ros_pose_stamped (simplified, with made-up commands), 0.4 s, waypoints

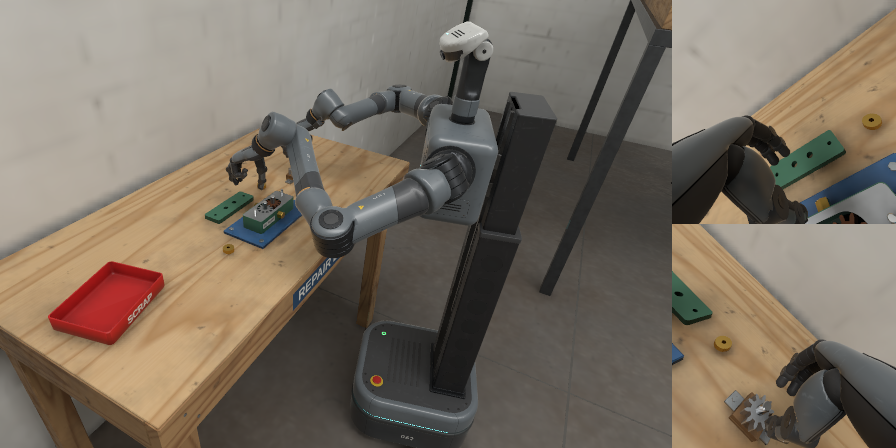R 554 -181 973, 0 0 -100, 99 -11 0, 36, tips 17 21 124, 26 73 125, 6 73 125, -13 40 66. L 618 96 998, 0 0 -100, -98 18 0, 59, tips 17 -9 124, 27 -84 125, 6 -84 125, -13 -40 66. Camera 180 1165 1634, 13 -82 -56, -98 -20 7
right_pose: {position: {x: 0.5540, y: -0.1806, z: 0.9733}, orientation: {x: 0.746, y: 0.666, z: -0.001, w: 0.001}}
right_gripper: {position: 0.0357}
right_thumb: {thumb_x: 0.0167, thumb_y: 0.0206, thumb_z: 0.1236}
right_index: {index_x: 0.0259, index_y: 0.0728, index_z: 0.1246}
right_middle: {middle_x: 0.0056, middle_y: 0.0729, middle_z: 0.1245}
right_ring: {ring_x: -0.0131, ring_y: 0.0399, ring_z: 0.0664}
left_pose: {position: {x: 0.6176, y: 0.0964, z: 0.9983}, orientation: {x: -0.639, y: 0.769, z: -0.001, w: 0.001}}
left_gripper: {position: 0.0590}
left_thumb: {thumb_x: 0.0166, thumb_y: -0.0086, thumb_z: 0.1238}
left_index: {index_x: 0.0269, index_y: -0.0841, index_z: 0.1249}
left_middle: {middle_x: 0.0056, middle_y: -0.0841, middle_z: 0.1249}
left_ring: {ring_x: -0.0131, ring_y: -0.0403, ring_z: 0.0657}

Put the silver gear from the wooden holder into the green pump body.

right_pose: {position: {x: 0.5543, y: -0.1804, z: 0.9734}, orientation: {x: 0.746, y: 0.666, z: -0.001, w: 0.001}}
right_thumb: {thumb_x: 0.0168, thumb_y: 0.0202, thumb_z: 0.1236}
right_index: {index_x: 0.0262, index_y: 0.0724, index_z: 0.1245}
right_middle: {middle_x: 0.0056, middle_y: 0.0733, middle_z: 0.1245}
right_ring: {ring_x: -0.0132, ring_y: 0.0399, ring_z: 0.0664}
left_pose: {position: {x: 0.5574, y: 0.1107, z: 0.9877}, orientation: {x: -0.663, y: 0.749, z: 0.005, w: -0.001}}
left_gripper: {position: 0.0582}
left_thumb: {thumb_x: 0.0165, thumb_y: -0.0085, thumb_z: 0.1238}
left_index: {index_x: 0.0265, index_y: -0.0848, index_z: 0.1248}
left_middle: {middle_x: 0.0056, middle_y: -0.0848, middle_z: 0.1249}
left_ring: {ring_x: -0.0132, ring_y: -0.0402, ring_z: 0.0661}
